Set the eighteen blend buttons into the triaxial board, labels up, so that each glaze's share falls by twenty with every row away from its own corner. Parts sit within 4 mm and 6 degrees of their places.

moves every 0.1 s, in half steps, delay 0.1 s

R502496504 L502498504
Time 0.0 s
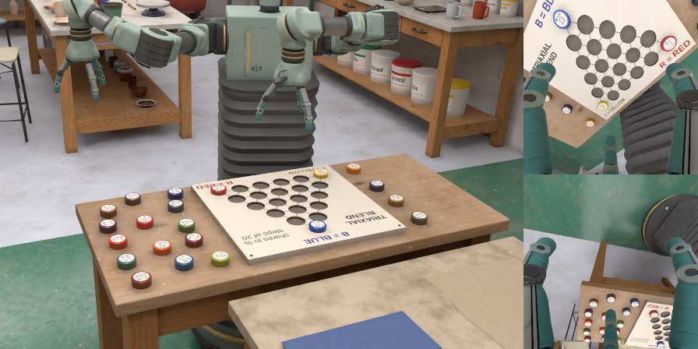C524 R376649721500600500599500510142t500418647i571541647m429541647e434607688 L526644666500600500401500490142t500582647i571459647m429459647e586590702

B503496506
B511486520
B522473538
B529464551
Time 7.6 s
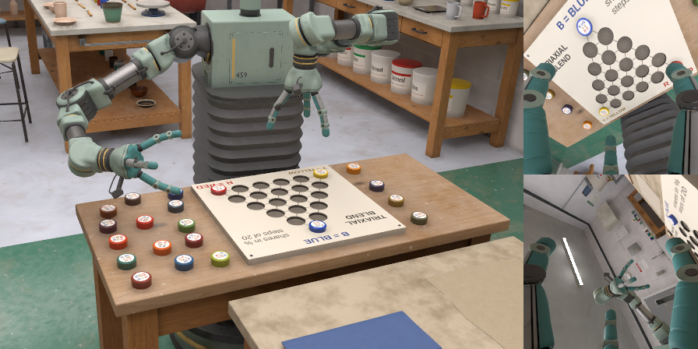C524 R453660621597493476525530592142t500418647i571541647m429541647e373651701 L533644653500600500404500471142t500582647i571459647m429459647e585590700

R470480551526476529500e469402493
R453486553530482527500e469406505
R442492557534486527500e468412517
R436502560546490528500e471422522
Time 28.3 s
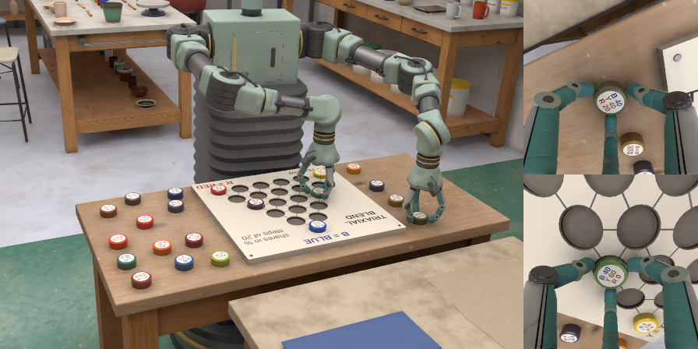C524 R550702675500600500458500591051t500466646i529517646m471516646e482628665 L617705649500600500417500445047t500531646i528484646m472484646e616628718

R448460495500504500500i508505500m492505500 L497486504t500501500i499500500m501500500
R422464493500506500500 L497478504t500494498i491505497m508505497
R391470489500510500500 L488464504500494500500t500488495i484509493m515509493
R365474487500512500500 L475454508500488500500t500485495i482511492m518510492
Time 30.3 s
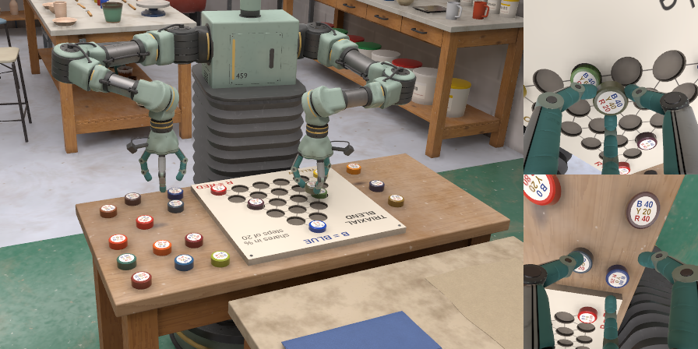C524 R435694662501600500491500600078t500453646i541524646m459524646e371620693 L541695667500600500535500406040t500528646i524486646m476486646e599634704

R413530493 L472524510e477536494
R442532496501506502500 L488526506
R468524499 L497524504m516511493
R485512501500502500500 L501522502
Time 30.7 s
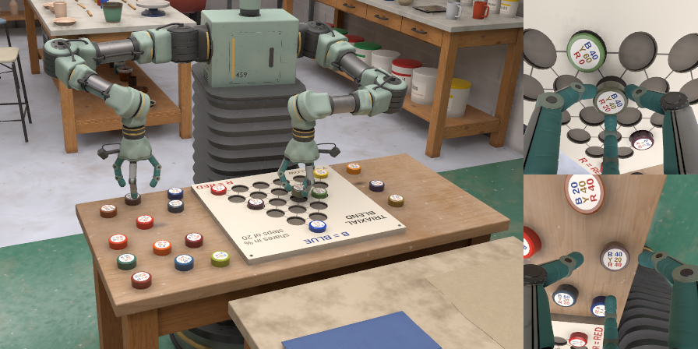C524 R421699660500600500495500600078t500453646i541524646m459524646e367620701 L536699668500600501545501410040t500528646i524486646m476486646e596639704

L501518502
L501514502
hold
hold
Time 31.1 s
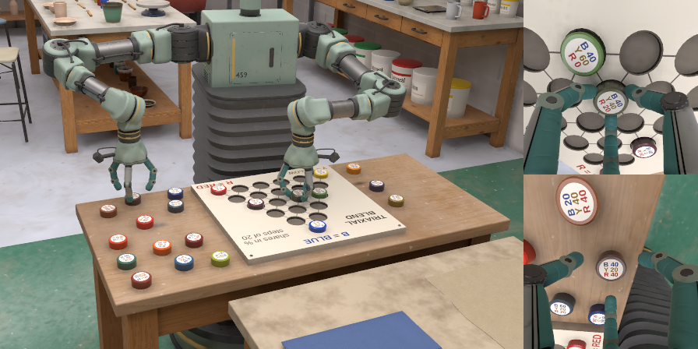C524 R420701660500600500495500600078t500453646i541524646m459524646e366621701 L536702668500600501544501410040t500528646i524486646m476487646e596641704

hold
L502498504
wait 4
R504496503
R505496502 L504498503
hold
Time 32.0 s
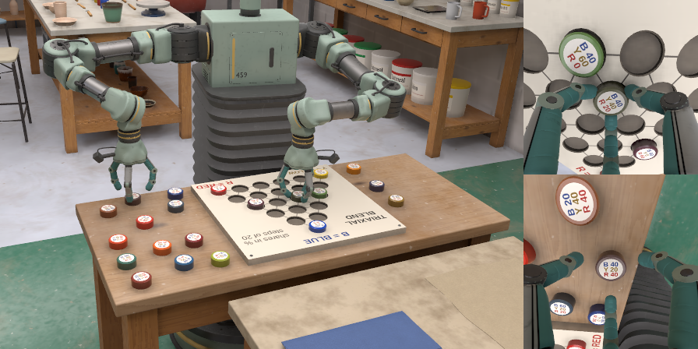C524 R420701660500600500495500600078t500453646i541524646m459524646e366621701 L536702668500600500544500410040t500528646i524486646m476487646e596641704

hold
hold
R499516503t500504500i497498500m504498500 Lt500490496i488508495m513507495
R498532505t500512500i490494500m510494500 L501496502t500496499i496503499m504503499
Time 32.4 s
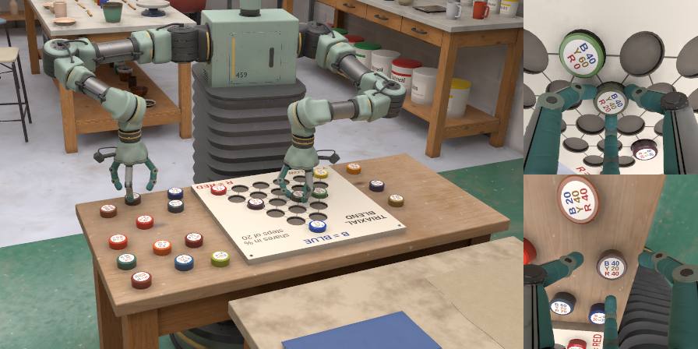C524 R421701660500600500495500600077t500454646i540523646m460523646e366621701 L536702668500600500544500410040t500528646i524486646m476487646e596641704

R498532505t500512500i490494500m510494500 Lt500501500i501500500m499500500
R499520503t500512500i490494500m510494500 L501494502t500502500i502499500m498499500
R501506502t500511500i490494500m510494500 L501486502t500503500i503498500m498499500
Rt500502500i498499500m502499500 L502476504t500504500i503498500m497498500
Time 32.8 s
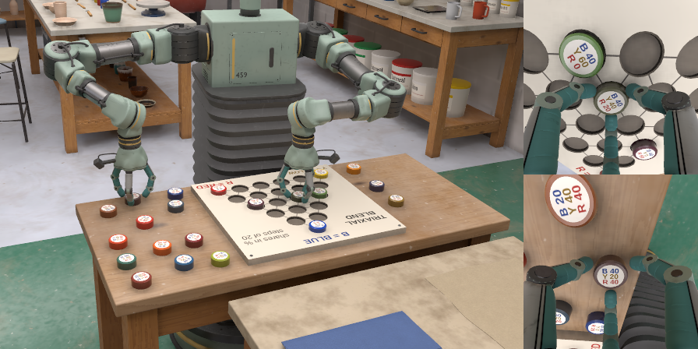C524 R420705660500600500495500600048t500469646i528516646m472516646e367622700 L536702668500600501544501410046t500531646i526485646m473485646e596641704

Rt500506498i491495497m509495497 L506464503t500512500i510494500m490494500
R502496504t500511496i486492494m514492494 L516460505t500515500i513493500m487492500
R502488504t500516494i481489492m519489492 L531460507500504500500i511494500m489493500
R504478503 L547464507500506500500
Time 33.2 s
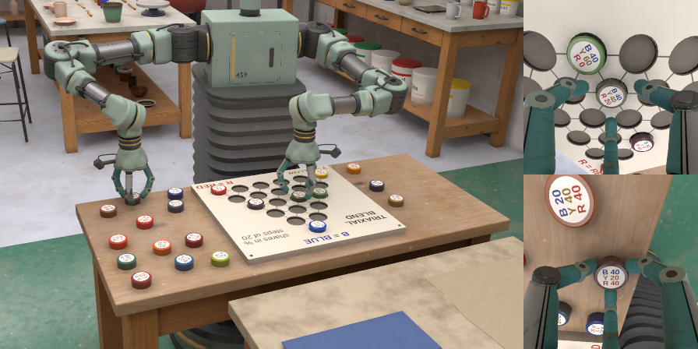C524 R420705661500600500495500600041t500472646i525514645m475514645e367622700 L537697668500600500544500410070t500544646i536479646m463479646e597638704

R513464503498496501500t500514495 L565470509500510500500i503498500
R526454502498490501500 L582476510500512500500
R551450503500480500500 L594482512500512500500
R575448502500470500500 L603486512500514500500
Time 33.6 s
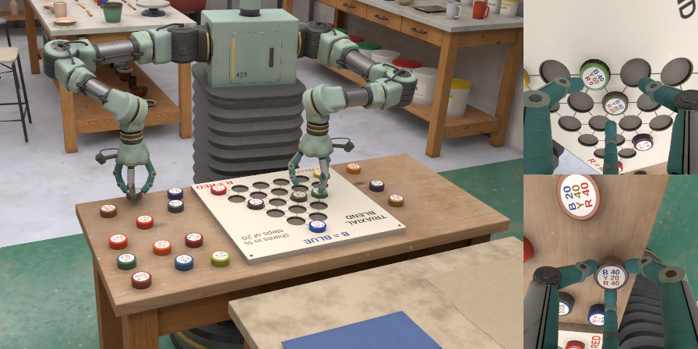C524 R423700661500600500491500600040t500473646i525514645m476514645e367621699 L549693669500600500539500408078t500547646i540476646m459477646e607633710

R607452503500456500500 L606490513500514500500
R632456504500446500500 L607492512498516501500
R653466504500438500500e607478384 L607494512500516500500e540490542
R665476505500432500500 L608498514500516500500e551490559
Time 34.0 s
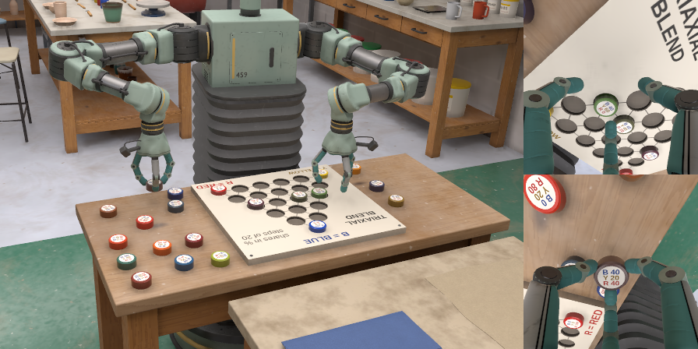C524 R442693660500600500465500594040t500473646i525514645m476514645e378618686 L565692671500600500531500405078t500547646i541476646m459477646e617630719

R672486506500430500500 L608498514500514500500e549486560
R675492504500428500500 L608502514498514501500
R676496506500428500500 L608502514498514501500
R676498506500428500500 L606504513499516498500
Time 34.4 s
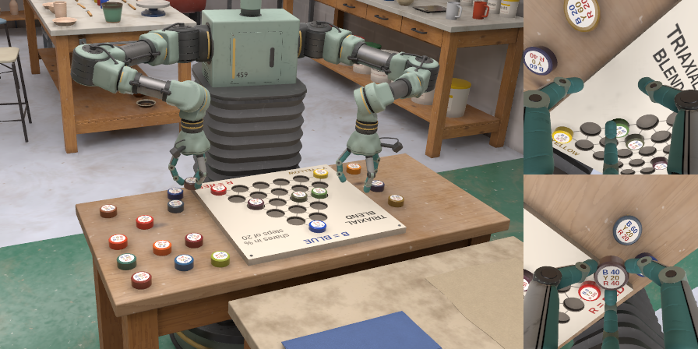C524 R469692660500600500432500574040t500473646i525514645m476514645e401616668 L582692672499600500523500403078t500547646i541476646m459477646e625628729

R676500506500428500500 L603508512499516498500
R675502507499430498500 L596516511499514498500
R669506505499432498500 L584522511500512500500
R660510505501436497500 L569528512500510500500
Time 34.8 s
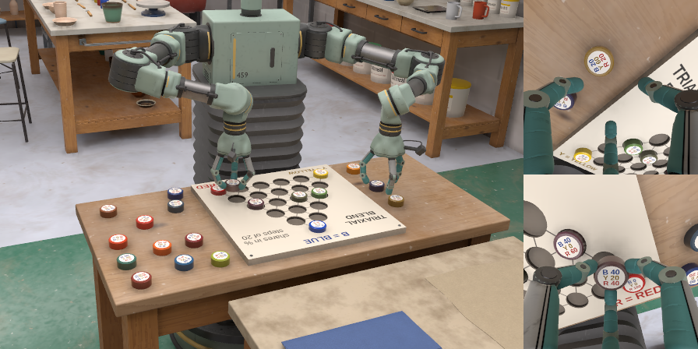C524 R496692661499600500410499543040t500473646i525514645m476514645e429615658 L598695674500600500516500401078t500547646i541476646m459477646e629627737

R640516504501442497500 L551530507
R615518504499452498500 L534532505
R582520502499464498500 L518522504499502498500
R555522501499476498500 L506512503
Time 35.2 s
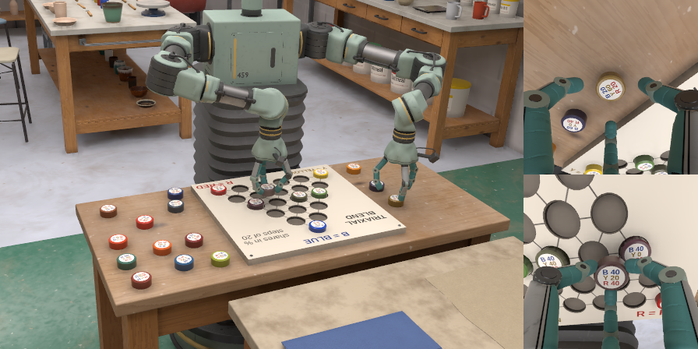C524 R517695661500600500401500515040t500473646i525514645m476514645e449617657 L606700674500600500513500401078t500547646i541476646m459477646e631629740

R530524501500486500500
R513524503
R504522503
R499520503499500498500
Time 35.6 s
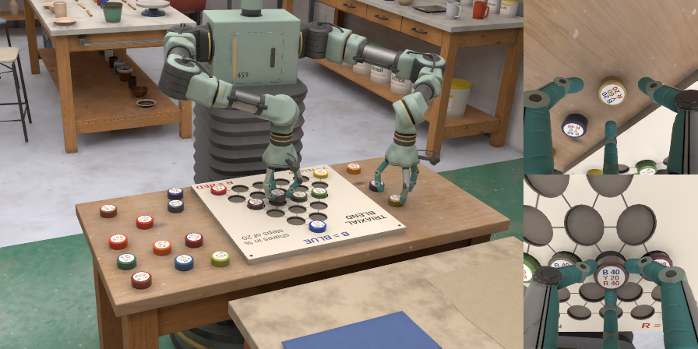C524 R521700661499600500400499509040t500473646i525514645m476514645e454619657 L606700674500600500512500401078t500547646i541476646m459477646e631630740

R498516501i482491493
R496514502
hold
R496504502
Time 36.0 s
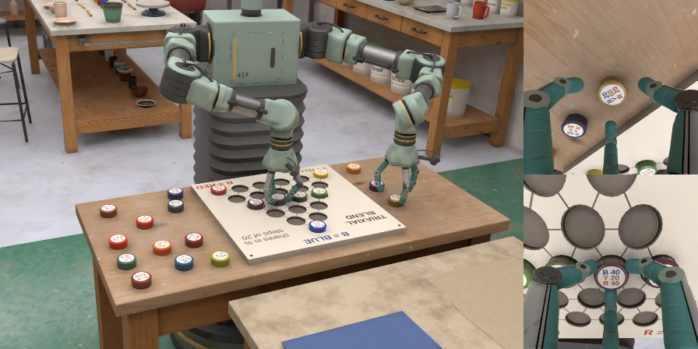C524 R521702661500600500400500509040t500473646i525514645m476514645e454621657 L606700674500600500512500401078t500547646i541476646m459477646e631630740

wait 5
R494498501 L494496501
L493496499
hold
hold
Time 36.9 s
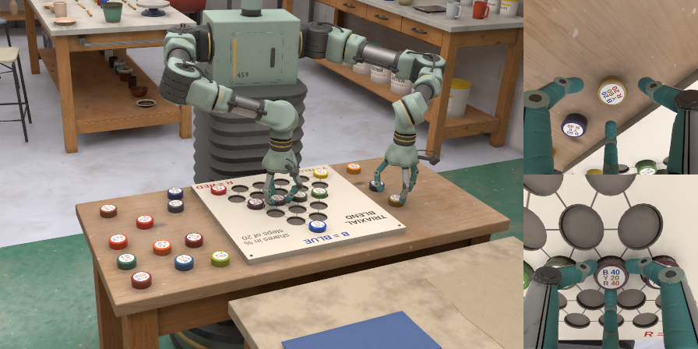C524 R521703661500600500400500509040t500473646i524514645m475514645e454622657 L606700674500600500512500401078t500547646i541476646m459477646e631630740

hold
Rt500512496i485492494m516492494
Rt500505498i494497498m507497498
Rt500499500i501500500m499500500
R496496500t500498500i502501500m499501500
R496488500t500497500i502502500m498501500
R496476500t500497500i503502500m497502500
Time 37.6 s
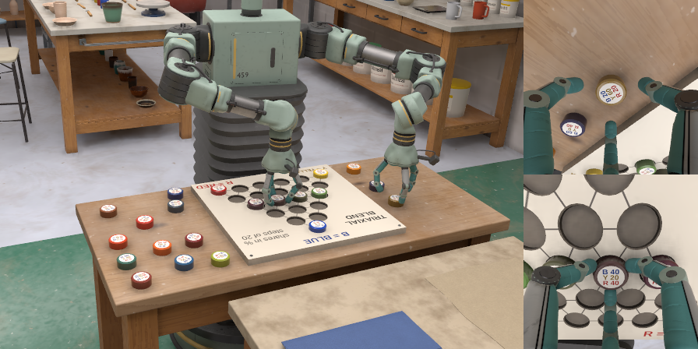C524 R520703661500600500400500509044t500470646i526515646m474515646e453621657 L605700674500600500512500401078t500547646i541476646m459477646e630630739

R490464494t500489500i509505500m491506500
R481458485500502500500t500484501i513507501m487508501
R465458466500504500500i511506501
R447462449500506500500t500493500
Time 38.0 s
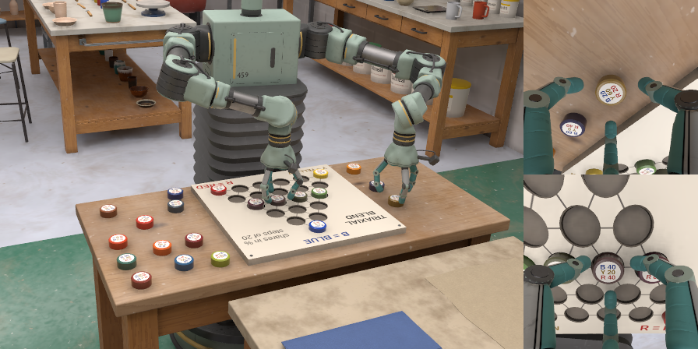C524 R519699660500600500400500509064t500460646i534520646m466520646e452619657 L605700674500600500512500401078t500547646i541476646m459477646e630630739

R423468425500508500500i503502500m497502500
R404472406500510500500
R388478391500510500500
R379484380500512500500
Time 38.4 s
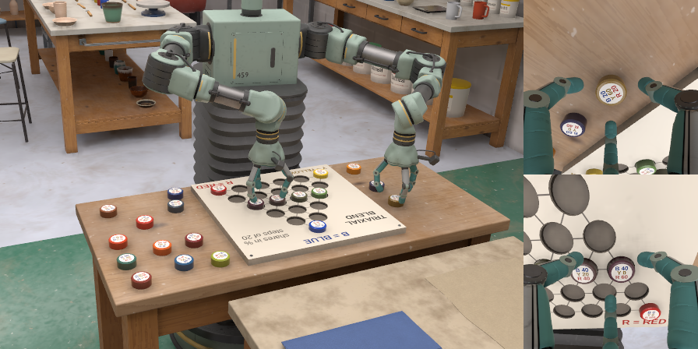C524 R507693648500600500401500514078t500453646i540523647m459523647e438614657 L605700674500600500512500401078t500547646i541476646m459477646e630630739

R375492376500512500500
R372500375500512500500
R377508379500512500500
R383516387498512501500
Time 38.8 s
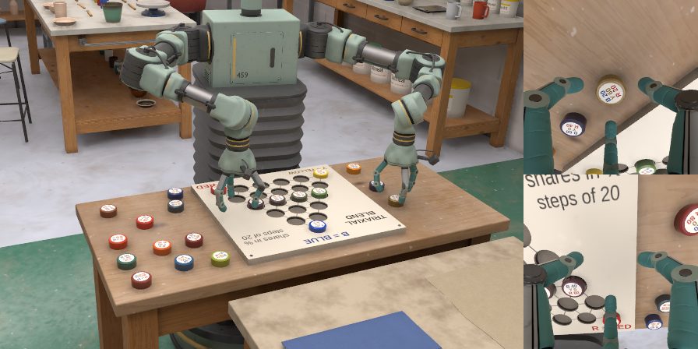C524 R488692628500600500402500520079t500453646i541524647m459523647e426614659 L605700674500600500512500401078t500547646i541476646m459477646e630630739

R398526402498510501500
R412532417498508501500
R437534438
R456534458498504501500
